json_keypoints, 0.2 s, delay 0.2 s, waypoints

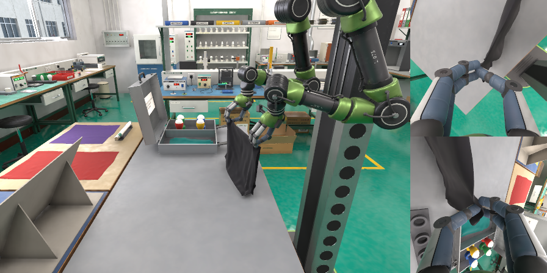R 344 -136 240, 59 19 -78, 76 21 62, 0, tips 0 -5 141, 12 8 144, -12 8 145. L 266 135 241, 43 -10 -90, -79 -51 -32, 0, tips 0 3 140, 12 -6 144, -12 -5 144. Base. Camera 457 1003 634, 1 -92 -39, -100 0 -1
{"right": {"points": [273.4, -158.1, 334.4, 336.9, -137.8, 234.2, 352.1, -133.7, 246.6], "thumb": [0.0, -4.8, 140.5], "index": [11.5, 8.1, 144.5], "middle": [-11.5, 8.0, 144.6]}, "left": {"points": [214.3, 146.5, 349.1, 257.8, 130.0, 238.0, 273.7, 140.3, 244.5], "thumb": [0.0, 3.0, 140.2], "index": [11.5, -5.8, 143.8], "middle": [-11.5, -5.3, 143.7]}, "base": [0.0, 0.0, 0.000]}

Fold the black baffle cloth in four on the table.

{"right": {"points": [312.6, -147.0, 314.2, 375.6, -126.7, 213.5, 390.8, -122.8, 225.9], "thumb": [0.0, 11.4, 131.1], "index": [11.5, -9.0, 136.1], "middle": [-11.5, -8.8, 136.3]}, "left": {"points": [251.0, 157.3, 328.5, 294.0, 140.3, 217.4, 310.0, 150.4, 223.8], "thumb": [0.0, -13.0, 130.3], "index": [11.5, 8.8, 136.3], "middle": [-11.5, 9.5, 136.0]}, "base": [-0.1, 0.2, 0.000]}
